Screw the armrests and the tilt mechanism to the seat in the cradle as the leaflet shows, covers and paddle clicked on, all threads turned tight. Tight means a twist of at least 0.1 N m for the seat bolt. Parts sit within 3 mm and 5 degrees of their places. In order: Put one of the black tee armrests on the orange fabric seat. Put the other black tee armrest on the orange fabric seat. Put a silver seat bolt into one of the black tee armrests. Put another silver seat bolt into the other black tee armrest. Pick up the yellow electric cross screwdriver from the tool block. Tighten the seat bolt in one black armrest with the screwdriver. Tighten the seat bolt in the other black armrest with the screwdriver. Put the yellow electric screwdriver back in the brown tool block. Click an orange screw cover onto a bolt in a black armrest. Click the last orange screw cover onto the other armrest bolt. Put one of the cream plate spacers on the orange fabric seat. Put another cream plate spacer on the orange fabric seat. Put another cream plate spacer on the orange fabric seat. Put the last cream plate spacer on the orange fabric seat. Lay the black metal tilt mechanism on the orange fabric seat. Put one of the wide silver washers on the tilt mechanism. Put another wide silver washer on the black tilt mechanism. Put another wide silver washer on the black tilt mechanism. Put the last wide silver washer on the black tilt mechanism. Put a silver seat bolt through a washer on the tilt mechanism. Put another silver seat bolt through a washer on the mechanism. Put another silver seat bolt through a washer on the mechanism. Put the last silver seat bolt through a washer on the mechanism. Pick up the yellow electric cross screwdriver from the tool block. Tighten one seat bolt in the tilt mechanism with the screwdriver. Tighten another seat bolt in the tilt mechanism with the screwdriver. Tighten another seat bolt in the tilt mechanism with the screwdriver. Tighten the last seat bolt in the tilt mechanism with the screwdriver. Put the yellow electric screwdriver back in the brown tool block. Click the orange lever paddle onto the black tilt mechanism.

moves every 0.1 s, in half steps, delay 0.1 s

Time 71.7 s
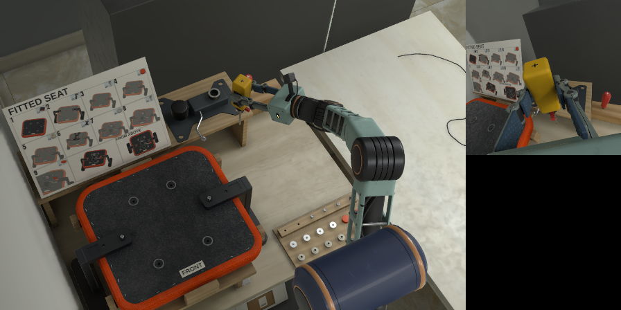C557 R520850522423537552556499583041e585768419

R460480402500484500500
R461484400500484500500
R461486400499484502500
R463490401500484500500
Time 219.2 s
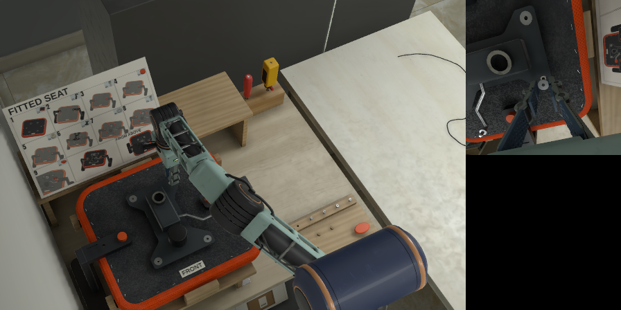C557 R471891481500600500454500589021e514801408

R500516500
R500514500
R500512500
R500510500
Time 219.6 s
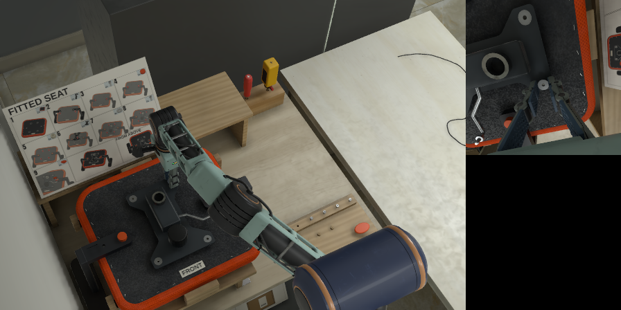C557 R471895481500600500454500589021e514802409

R500506500
hold
hold
R500500500500500500511
hold
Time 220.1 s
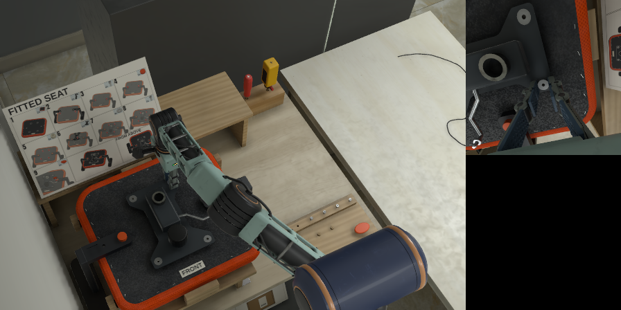C557 R471896481500600500454500589021e513802409

hold
hold
hold
hold
R507478499500500500494
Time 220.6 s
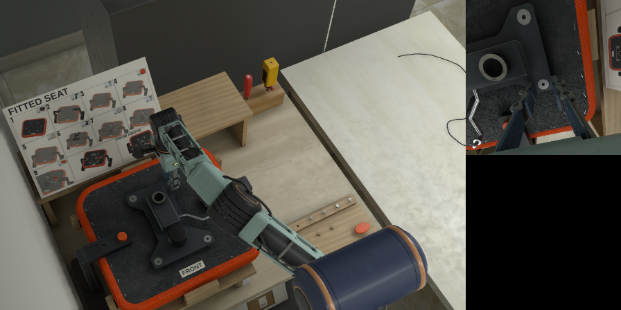C557 R471896481500600500454500589032e514802409

R516454499
R542440500
R571444500e529448481
R591458499e534446479
